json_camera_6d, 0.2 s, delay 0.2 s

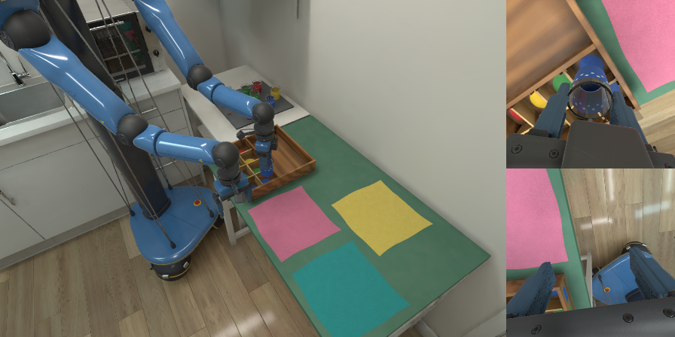R -60 119 952, 7 70 71, -86 40 -32, 94. L 50 -27 1119, 7 70 71, -27 70 -66, 53. Base. Camera 920, -7 -70 -71
{"right": {"position": [-0.060, 0.119, 0.952], "rotation": [0.507, 0.592, -0.626, -0.859, 0.403, -0.315], "gripper": 0.094}, "left": {"position": [0.050, -0.027, 1.119], "rotation": [0.961, 0.144, -0.236, -0.267, 0.701, -0.661], "gripper": 0.053}, "base": [0.000, 0.000, 0.000]}

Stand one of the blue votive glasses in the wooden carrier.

{"right": {"position": [-0.060, 0.119, 0.952], "rotation": [0.507, 0.592, -0.626, -0.859, 0.403, -0.315], "gripper": 0.094}, "left": {"position": [0.050, -0.022, 1.123], "rotation": [0.961, 0.144, -0.235, -0.267, 0.701, -0.661], "gripper": 0.048}, "base": [0.000, 0.000, 0.000]}
